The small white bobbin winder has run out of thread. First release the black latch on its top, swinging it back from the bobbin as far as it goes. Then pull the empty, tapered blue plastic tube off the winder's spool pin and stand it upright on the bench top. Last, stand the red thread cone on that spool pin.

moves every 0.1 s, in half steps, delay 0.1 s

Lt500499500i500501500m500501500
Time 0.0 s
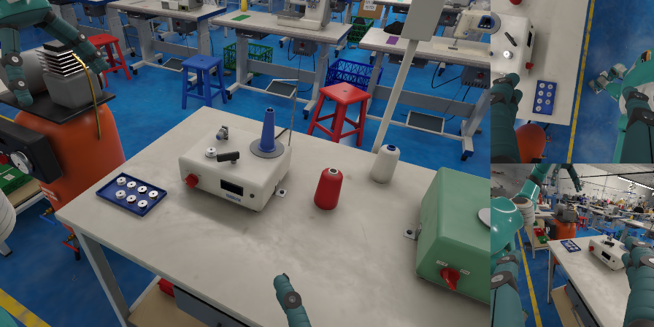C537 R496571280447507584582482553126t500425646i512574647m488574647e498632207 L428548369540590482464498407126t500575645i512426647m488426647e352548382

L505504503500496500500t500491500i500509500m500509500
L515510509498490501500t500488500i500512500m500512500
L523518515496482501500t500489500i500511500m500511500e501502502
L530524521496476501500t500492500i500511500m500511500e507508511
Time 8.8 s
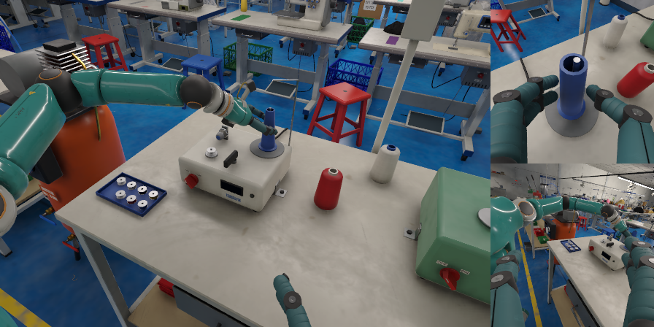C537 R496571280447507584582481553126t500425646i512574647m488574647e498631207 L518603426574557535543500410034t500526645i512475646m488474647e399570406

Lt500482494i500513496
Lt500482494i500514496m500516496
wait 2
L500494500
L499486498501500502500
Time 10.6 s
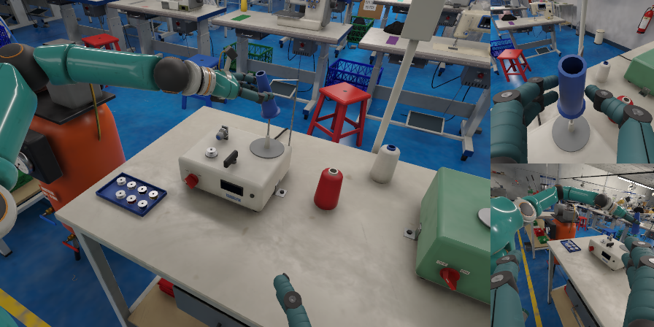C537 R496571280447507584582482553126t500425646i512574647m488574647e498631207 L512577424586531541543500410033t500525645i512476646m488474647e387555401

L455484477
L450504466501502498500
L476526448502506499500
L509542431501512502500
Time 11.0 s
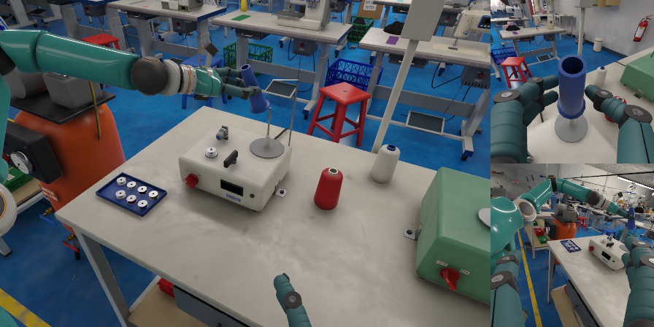C537 R496571280447507584582482553126t500425646i512574647m488574647e498632207 L503573418587526541543501410033t500525645i512476646m488474647e378545394

L530554424501514502500
L535556422501514504500
L537556422500516506500
L536556424500516506500
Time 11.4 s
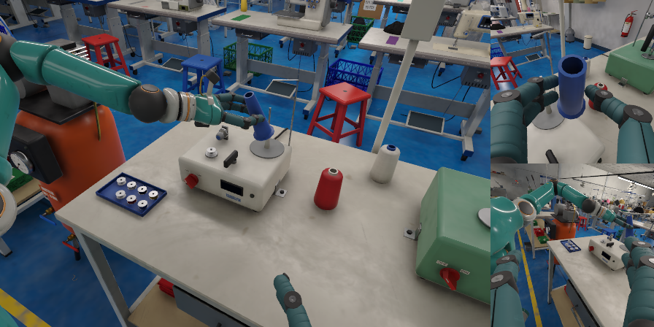C537 R496571280447507584582482553126t500425646i512574647m488574647e498632207 L507584402590527533534502406033t500525645i512476646m488474647e383551399

L538558424498514509500m500517495
L538558426497514511500
L536560424496516516500
L534560425496516518500
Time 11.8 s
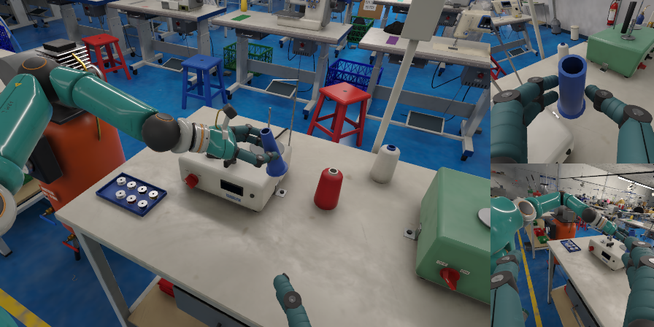C537 R496571280447507584582482553126t500425646i512574647m488574647e498631207 L516596384592533522523503403033t500525645i512476646m488475646e396566405

L534560427497514519500e573556502
L535562429495514522500e573550495
L532560434495514522500e570542490
L527558439497514521500e563536488
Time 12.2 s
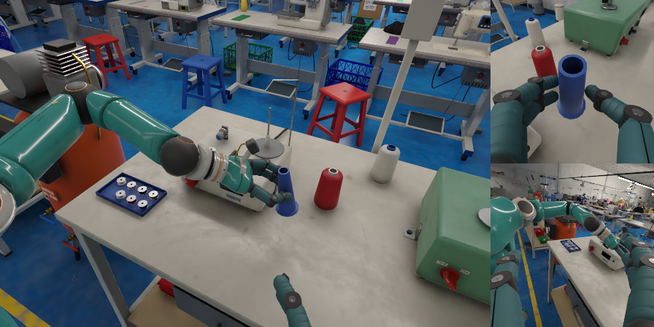C537 R496571280447507584582482553126t500425646i512574647m488574647e498631207 L523610368588547511511503401033t500525645i512476646m488475646e411579406

L521554453498510517500e550534487
L514548467499506511500e534526489
L508540481498504507500
L502528493
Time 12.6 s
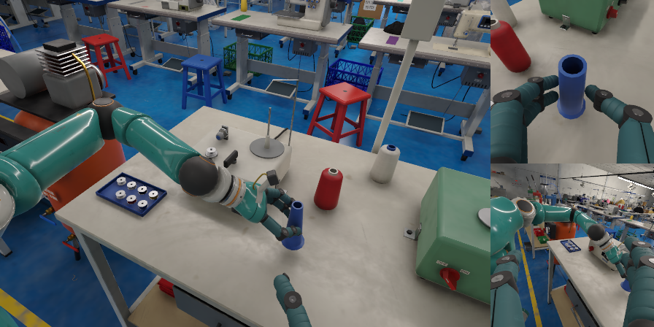C537 R496571280447507584582481553126t500425646i512574647m488574647e498631207 L528622357581558504503502400033t500525645i512476646m488475646e423586403

L500516500
hold
L500500500
hold
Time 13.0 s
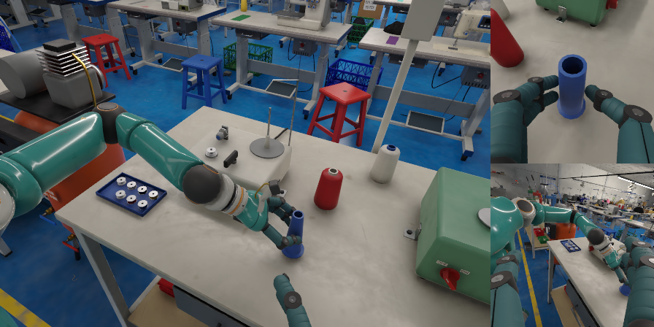C537 R496571280447507584582482553126t500425646i512574647m488574647e498631207 L528626356581559503502501400033t500525645i512476646m488475646e424588403

L500502500
L500508500
L500514500501500502500
L500516500
L500516500501500502500
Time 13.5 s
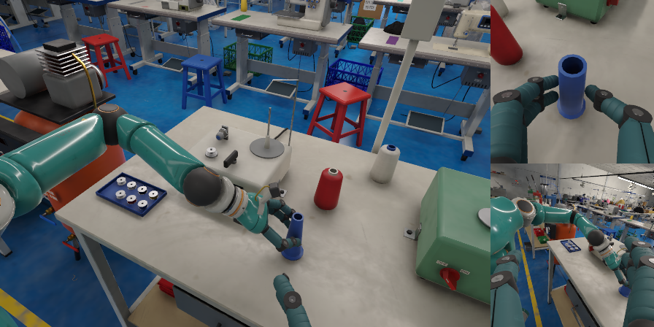C537 R496571280447507584582482553126t500425646i512574647m488574647e498632207 L528628356580560503502502400033t500525645i512476646m488475646e424589403

L500516500
L500514500501500502500
L498514501
L500514500
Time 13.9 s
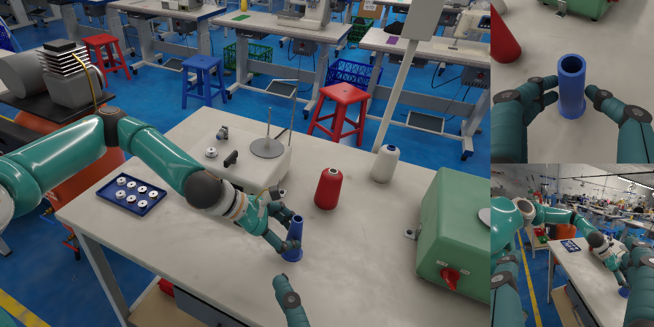C537 R496571279447507584582481553126t500425646i512574647m488574647e498631207 L528630356580560503502502400033t500525645i512476646m488475646e424590402

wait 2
Lt500487496i500511497m500513496
Lt500495499i500504499m500505499
Lt500501500i500499500m500499500
Lt500502500i500498500m500498500
Lt500503500i500497500m500497500
Lt500504500i500496500m500496500
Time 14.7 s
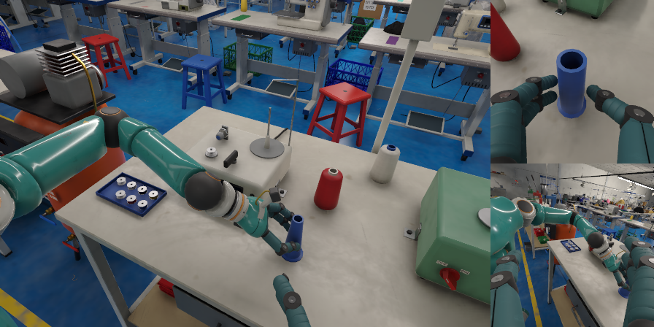C537 R496571280447507584582482553126t500425646i512574647m488574647e498632207 L528631356580560503502502400038t500528645i512473646m488472647e424591402

L498502501t500506500i500494500m500495500
hold
hold
hold
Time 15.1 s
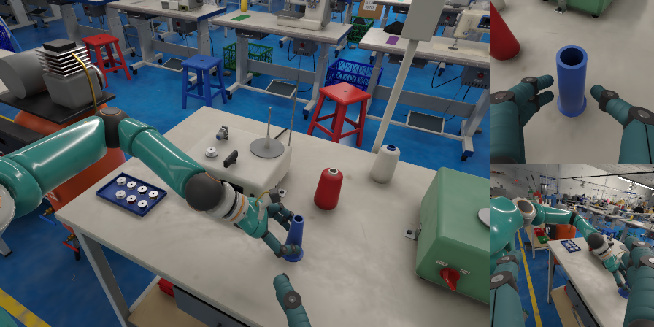C537 R496571280447507584582481553126t500425646i512574647m488574647e498631207 L528631356580560503502502400048t500533645i512468646m488468647e424591402

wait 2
L487486499t500509500i500491500m500491500
L475468498t500516500i500484500m500484500
L474452496500496500500
L482444496500492500500t500509500
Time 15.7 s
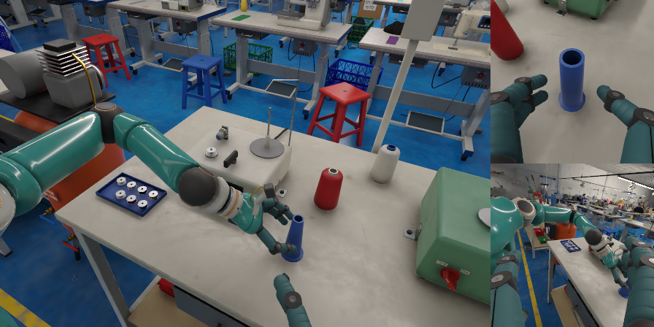C537 R496571280447507584582482553126t500425646i512574647m488574647e498631207 L525627356580560503503502400069t500544645i512457646m488457647e422588403

L512438507499484498500i500496500
L543436524499476498500
L559448542499472498500
L559462561499470498500e545492482
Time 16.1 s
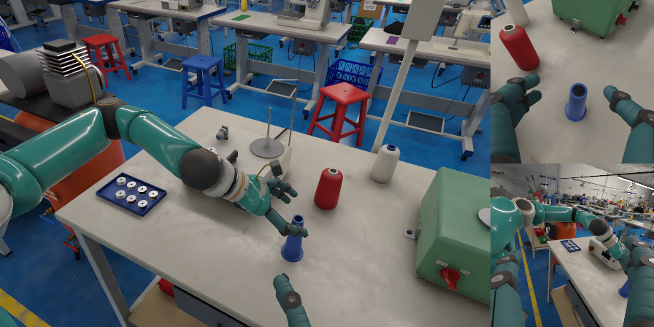C537 R496571280447507584582482553126t500425646i512574647m488574647e498631207 L530613359579560514517502401081t500549645i512451646m488452647e426584402

L554478573499470498500
L550488580499470496500
L544498579499472496500
L538504575501474498500
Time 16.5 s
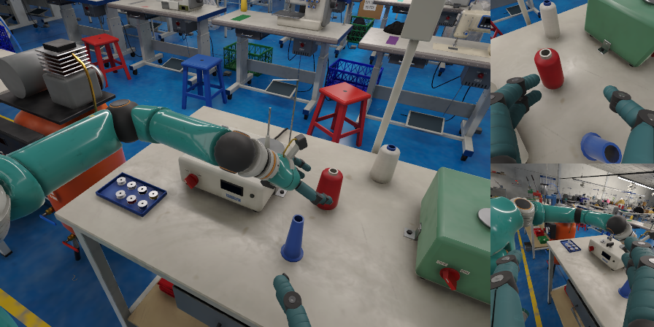C537 R496571280447507584582482553126t500425646i512574647m488574647e498632207 L542609376575559532539500408081t500550645i512451646m488452647e435584399

L533504562501478498500
L525504549499482498500
L516504539499488498500
L511504526502492499500
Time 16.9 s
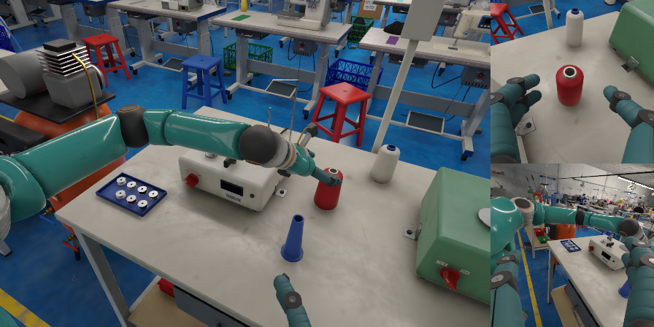C537 R496571280447507584582482553126t500425646i512574647m488574647e498632207 L548610390569558543552500415081t500550645i512451646m488452647e440586396

L505502513
L503500503500498500500
hold
hold
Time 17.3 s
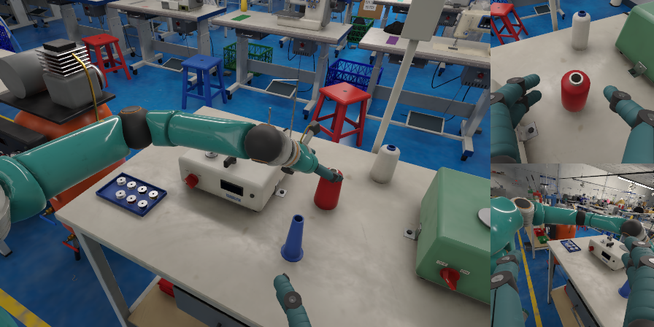C537 R496571280447507584582482553126t500425646i512574647m488574647e498632207 L550610392568558545555500416081t500550645i512451646m488452647e441586395

L504516501
L511534503
L516550506
L519558508
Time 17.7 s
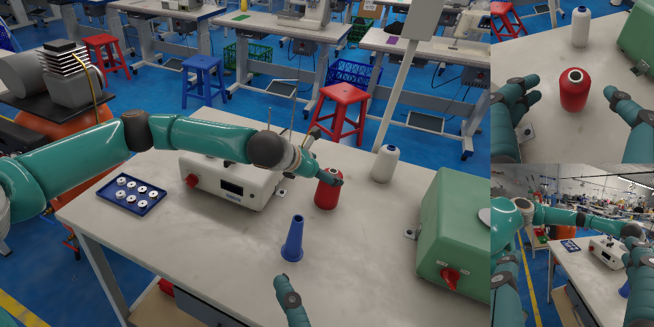C537 R496571280447507584582482553126t500425646i512574647m488574647e498632207 L551615393568558545555500416081t500550645i512451646m488452647e442588395

L521556509
L519550509
L517544510
L517542510t500494500i500505500m500504500
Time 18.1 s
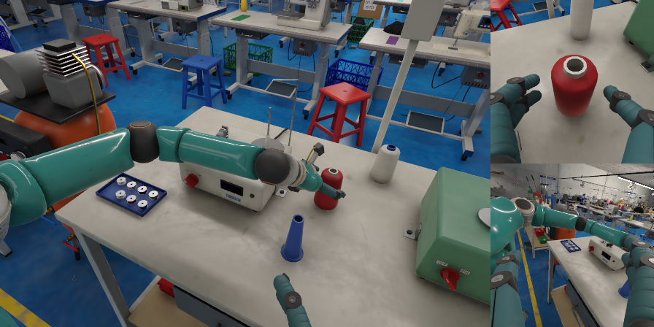C537 R496571280447507584582482553126t500425646i512574647m488574647e498632207 L556627395568558545555500416081t500550645i512451646m488452647e444593392

L515534509t500486500i500512500m500512500
L510524506i500512500m500512500
L505510505t500490500i500512500m500512500
Lt500493500i500512500m500512500
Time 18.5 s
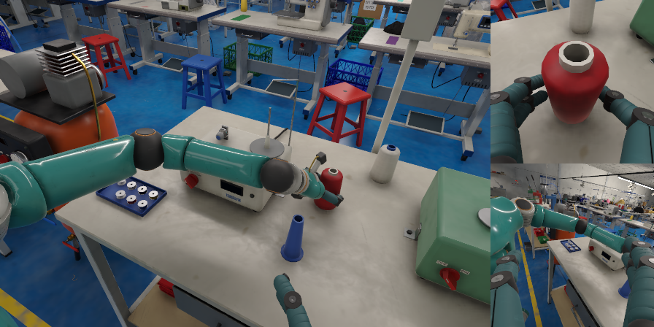C537 R496571280447507584582482553126t500425646i512574647m488574647e498632207 L558633396568558545555500416059t500538645i512462646m488462647e446597390

Lt500502500i500512500m500508500
Lt500499500i500499500m500501500
Lt500488498i500504499m500505499
Lt500477495i500509497m500511497
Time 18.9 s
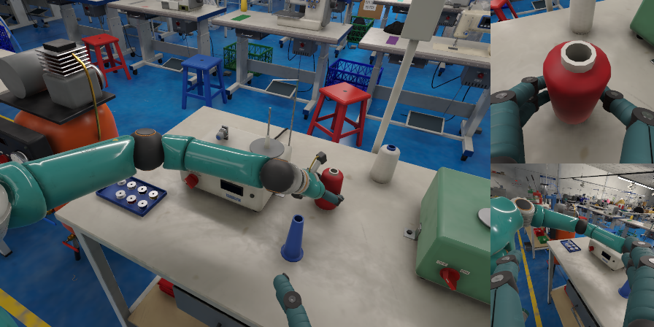C537 R496571280447507584582482553126t500425646i512574647m488574647e498632207 L558633397568558545555500416055t500539646i512467647m488466647e446597390

Lt500473493i500517496m500518496
Lm500520495
Lt500475493i500519495m500521495
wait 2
L500494500
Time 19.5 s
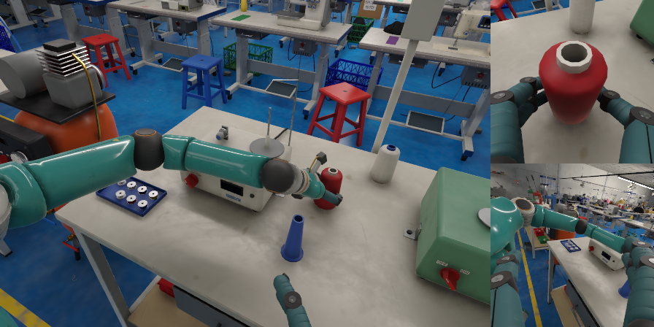C537 R496571280447507584582482553126t500425646i512574647m488574647e498632207 L559633397568558545555500416052t500535645i512467646m488465647e446597390

L500484500
L498470501501500498500
L492458500
L478446504503500495500
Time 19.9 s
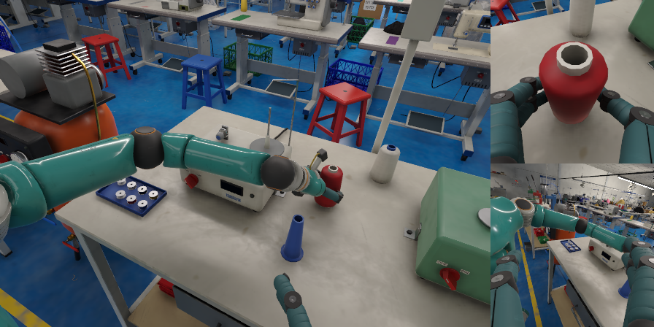C537 R496571280447507584582482553126t500425646i512574647m488574647e498632207 L558630397569557545555500416052t500535645i512467646m488465647e446596391

L465436509506498492500
L451432509508498490500
L438428508509498487500
L430426510510498485500
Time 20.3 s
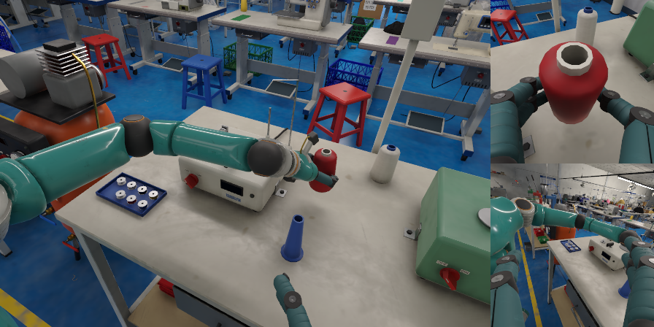C537 R496571280447507584582482553126t500425646i512574647m488574647e498632207 L551617398571552548555500417052t500535645i512467646m488465647e439590396

L428428511509498485500e430456533
L426430511509498487500
L424430512511498487500
L423432514511500487500
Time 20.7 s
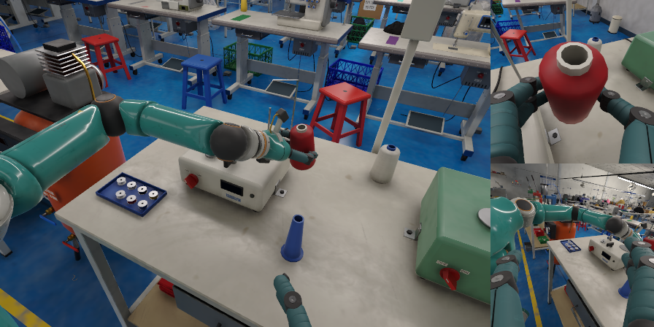C537 R496571280447507584582482553126t500425646i512574647m488574647e498632207 L535601400576540552557500418052t500535645i512467646m488465647e424582403

L424434518509500487500
L423436522509498485500
L425438530509498485500
L435444542511498487500
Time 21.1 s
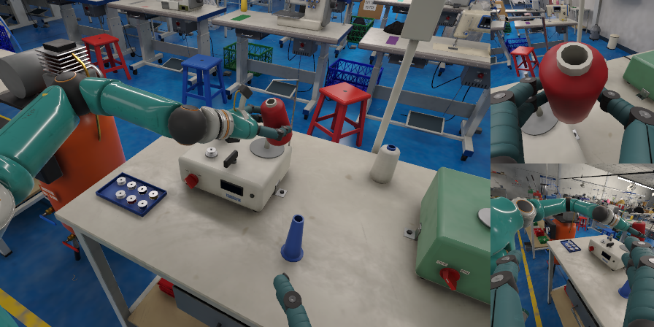C537 R496571280447507584582482554126t500425646i512574647m488574647e498632207 L518586404579528555557500418051t500535645i512467646m488465647e405570406

L447452551509498487500
L473468555506498490500
L499482552505498495500
L516492539
